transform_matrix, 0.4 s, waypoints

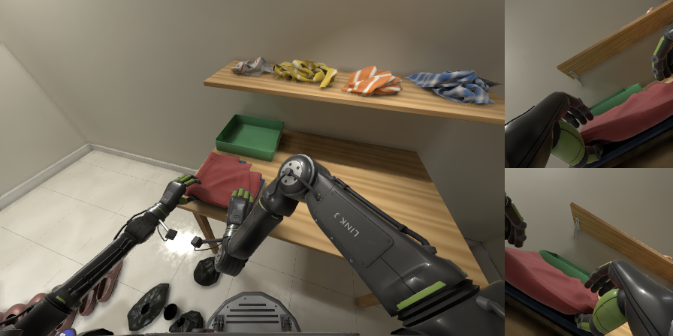R 456 57 65, 76 -2 -65, 64 -15 76, 42, tips 15 19 124, 21 75 125, 4 75 125, -13 75 122, -28 78 109. L 508 224 65, 66 -43 -62, -59 22 -78, 42, tips 15 -19 124, 21 -75 125, 4 -76 125, -13 -76 122, -28 -77 109. Base. Head 0 46. Camera 103 2 605, 70 0 -72, 0 -100 0
right matrix: 0.115 0.637 0.763 0.456 0.988 -0.155 -0.019 0.057 0.106 0.755 -0.647 0.065; gripper: 0.042; thumb: 0.015 0.019 0.124; index: 0.021 0.075 0.125; middle: 0.004 0.075 0.125; ring: -0.013 0.075 0.122; little: -0.028 0.078 0.109
left matrix: -0.467 -0.588 0.660 0.508 -0.878 0.218 -0.427 0.224 0.107 -0.779 -0.618 0.065; gripper: 0.042; thumb: 0.015 -0.019 0.124; index: 0.021 -0.075 0.125; middle: 0.004 -0.076 0.125; ring: -0.013 -0.076 0.122; little: -0.028 -0.077 0.109
base: 0.000 0.000 0.000
head: -0.001 0.800

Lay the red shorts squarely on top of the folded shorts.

right matrix: 0.114 0.634 0.765 0.453 0.988 -0.154 -0.020 0.058 0.105 0.758 -0.644 0.067
left matrix: -0.468 -0.585 0.663 0.505 -0.877 0.217 -0.427 0.225 0.106 -0.781 -0.615 0.067; thumb: 0.015 -0.018 0.124; ring: -0.012 -0.076 0.122; little: -0.028 -0.078 0.109
base: -0.046 0.012 0.000
